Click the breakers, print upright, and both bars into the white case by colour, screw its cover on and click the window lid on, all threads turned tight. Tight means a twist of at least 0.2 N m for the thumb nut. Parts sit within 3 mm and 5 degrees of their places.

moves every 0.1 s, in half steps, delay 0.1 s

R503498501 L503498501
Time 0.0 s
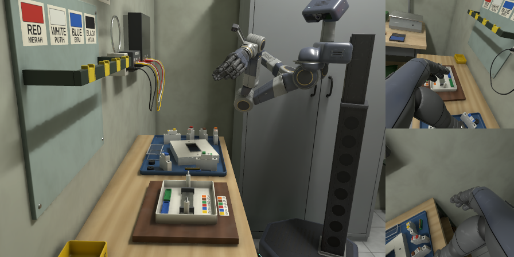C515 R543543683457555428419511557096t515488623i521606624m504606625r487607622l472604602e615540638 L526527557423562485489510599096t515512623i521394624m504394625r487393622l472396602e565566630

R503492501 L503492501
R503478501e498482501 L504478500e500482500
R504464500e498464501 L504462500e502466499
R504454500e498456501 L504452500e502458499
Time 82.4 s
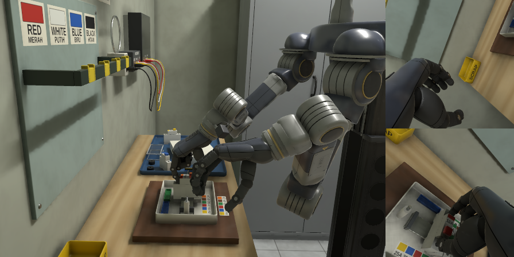C515 R499592459502600507400502501025t515519624i515572625m507545563r490543556l478541551e541568528 L513570390458586473584526452046t515484624i521423625m504422625r488422622l473420609e569590433

R501516508492500501500
R501512508489500500500
R503512507491500500500
R502512506
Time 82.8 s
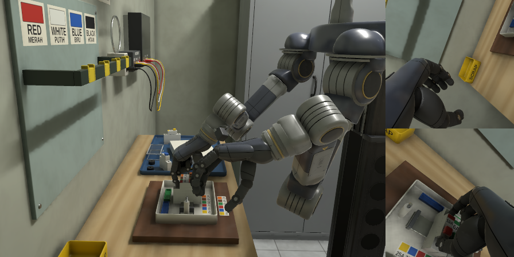C515 R499596460502600501400502501025t515519624i515572625m507545563r490543556l478541551e543572531 L513571390458586473584526453046t515484624i521423625m504422625r488422622l473420609e569590433

R502514504498500501500
R503520501
R503528503e503504507
R502536504
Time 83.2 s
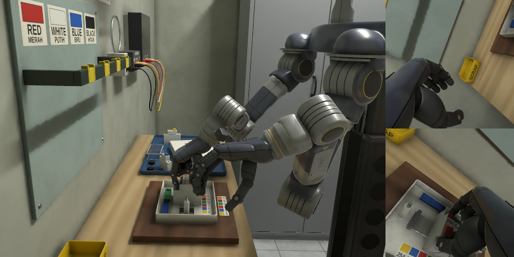C515 R499597460501600498400501501025t515519624i514572625m507545563r490543556l478541551e544573533 L513570390458586473584526453046t515484624i521423625m504422625r488422622l473420609e569590433

R502542506
R504542505
R503540503
R503528503
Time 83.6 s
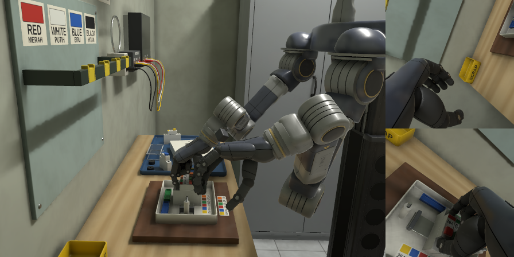C515 R499598460500600497400500501025t514518624i514571625m507545563r490543556l478541551e544573533 L514570390457586473584526452046t515484624i521423625m504422625r488422622l473420609e570590433

R503514503
R503500503
R503488503
R503488503
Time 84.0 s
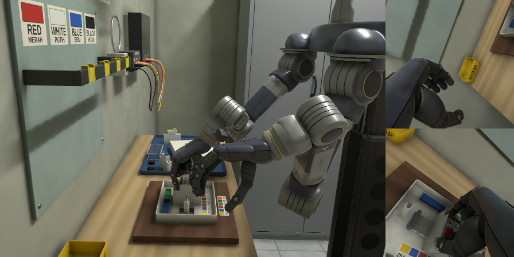C515 R499598460501600498400501501025t514518624i514571625m507545563r490543556l478541551e543573533 L513571390458587473584526453046t515484624i521423625m504422625r488422622l473420609e569590433

hold
Rt502518497i503482496
hold
Rt501513498i502486497
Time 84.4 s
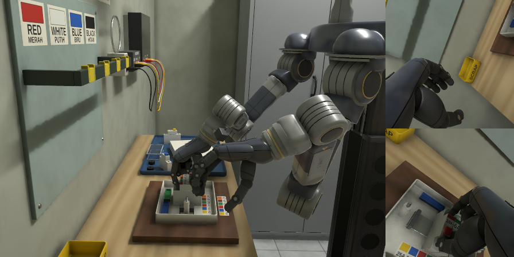C515 R499597460502600499400502501025t515518624i515572625m507545563r490543556l478541551e543572533 L513570390458586473584526453046t515484624i521423625m504422625r488422622l473420609e569590433

Rt500505499i500495499
R503490501t499500500i499501500
R502468504t500498500i500503500
R501444513497504503500t500497500i500504500
R498434536486514517500t500496500i500506500m500500501r500500501l500500501
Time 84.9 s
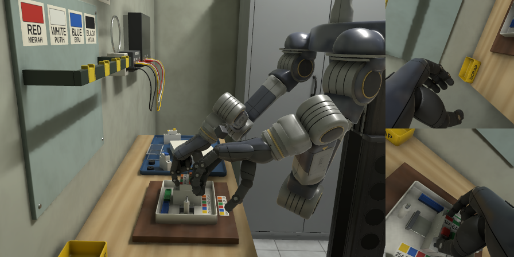C515 R499594460501600499400501501028t515516624i515573625m507545563r490543556l478541551e542571532 L513570390458586473584526453046t515484624i521423625m504422625r488422622l473420609e569590433

R491436560472524532500t500491500i500511500m500499505r500498504l500499503
R489458579467530538500t500493500m500498507r500499503l501497504e534548573
R487482591466532541500m500498507r500498506l500499504e557558580
R483500597467536538500m500500506r500499505l500500502e580564574
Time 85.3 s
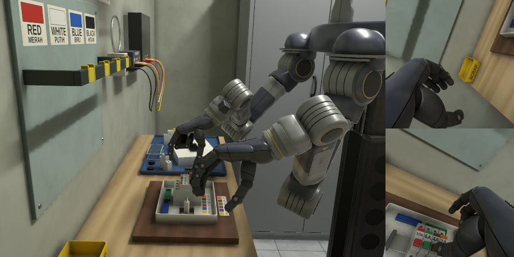C515 R496581471479596483403482519040t515509625i515584626m507543567r490541559l478540553e546577542 L513571390458586473584526452046t515484624i521423625m504422625r488422622l473420609e569590433

R481508602470542531500m500501504r500500504l501500502e588556558
R477510608479546516500m500501503r500500502l501500502e565534535
R471510613488548498500r500500502e529514518
R466510613495550483500l500500502e492496506
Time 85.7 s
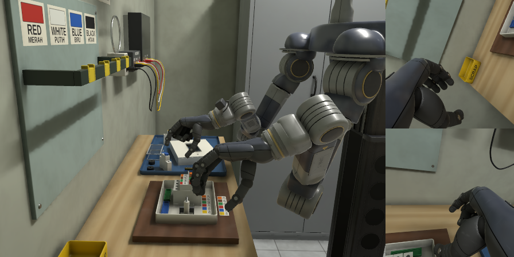C515 R490581494452583474420470552042t515507624i515585625m507543573r490541564l479539556e563588555 L513570390458586473584526452046t515484624i521423625m504422625r488422622l473420609e569590433

R466510608501548471500r500500502e461480500
R468506597507540460500l500500502e437464497
R469504585510534452500
R477506569509526455500
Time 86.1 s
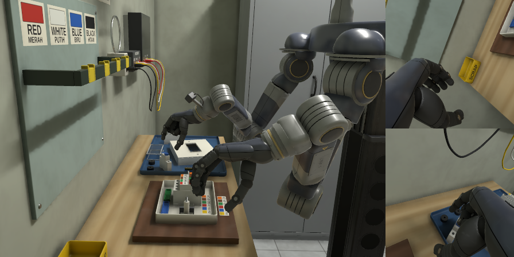C515 R483583518463592489439484577042t515507624i515585625m506544574r490541566l478539558e556585556 L513571390458586473584526452046t515484624i521423625m504422625r488422622l473420609e569590433

R483510555506520465500e467476479
R483512551505518472500e491496449
R488520542504514474500e502504440
R492534527503510481500e506504463
